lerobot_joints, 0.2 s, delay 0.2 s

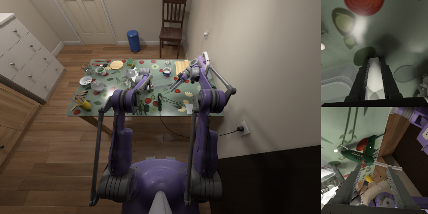R joints 6 55 108 46 115 -76, 553 -83 915, -41 69 -59, -84 -3 54, 57. L joints -5 58 117 -1 75 4, 673 118 765, 16 0 -99, 1 100 0, 24. Torso joints 313. Camera 23 0 1576, 49 0 -87, 0 -100 0
{"right_j1.pos": 6.0, "right_j2.pos": 55.2, "right_j3.pos": 108.1, "right_j4.pos": 45.9, "right_j5.pos": 114.7, "right_j6.pos": -76.2, "right_grip.pos": 71, "left_j1.pos": -5.0, "left_j2.pos": 57.7, "left_j3.pos": 116.9, "left_j4.pos": -1.4, "left_j5.pos": 75.1, "left_j6.pos": 4.5, "left_grip.pos": 30, "t1.pos": 312.9}

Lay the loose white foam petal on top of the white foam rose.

{"right_j1.pos": 6.0, "right_j2.pos": 55.2, "right_j3.pos": 108.1, "right_j4.pos": 45.9, "right_j5.pos": 114.7, "right_j6.pos": -76.2, "right_grip.pos": 71, "left_j1.pos": -5.1, "left_j2.pos": 56.1, "left_j3.pos": 118.5, "left_j4.pos": -1.4, "left_j5.pos": 75.1, "left_j6.pos": 4.6, "left_grip.pos": 30, "t1.pos": 312.8}
